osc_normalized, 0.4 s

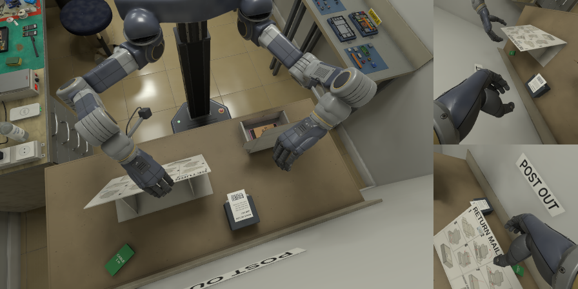R 571 -273 333, 0 0 -100, 85 53 0, 75, tips 15 2 125, 21 92 126, 4 92 125, -12 93 122, -27 94 108. L 645 101 399, 42 0 -91, 1 100 0, 30, tips 16 -24 125, 21 -69 125, 4 -69 126, -13 -70 121, -27 -72 109. Base. Camera 750 -166 983, -32 13 -94, 29 96 3

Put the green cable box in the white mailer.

[0.000, -0.005, -0.001, 0.004, 0.000, 0.000, -0.58, 0.000, 0.000, 0.000, 0.000, 0.000, 0.000, 0.000, 0.000, 0.000, 0.000, 0.000, 0.000, 0.000, 0.000, 0.000, -0.001, -0.006, 0.001, 0.000, 0.000, 0.000, 0.36, 0.000, 0.000, 0.000, 0.000, 0.000, 0.000, 0.000, 0.000, 0.000, 0.000, 0.000, 0.000, 0.000, 0.000, 0.000, 0.346, -0.687, -0.002]
